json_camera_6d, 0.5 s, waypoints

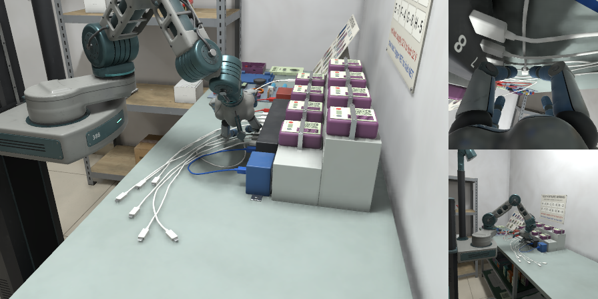R 44 -74 1114, 16 35 92, -82 -47 32, 83, tips 0 -29 157, 28 0 157, 0 73 158, -73 0 158. Base. Camera 1276, -1 -90 -44
{"arm": {"position": [0.044, -0.074, 1.114], "rotation": [-0.546, 0.811, -0.211, -0.822, -0.471, 0.318], "gripper": 0.083, "thumb": [0.000, -0.029, 0.157], "index": [0.028, 0.000, 0.157], "middle": [0.000, 0.073, 0.158], "ring": [-0.073, 0.000, 0.158]}, "base": [0.000, 0.000, 0.000]}

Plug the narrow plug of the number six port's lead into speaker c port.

{"arm": {"position": [0.045, -0.066, 1.117], "rotation": [-0.549, 0.809, -0.212, -0.819, -0.469, 0.330], "gripper": 0.082, "thumb": [0.000, -0.028, 0.157], "index": [0.028, 0.000, 0.157], "middle": [0.000, 0.073, 0.158], "ring": [-0.073, 0.000, 0.158]}, "base": [0.000, 0.000, 0.000]}
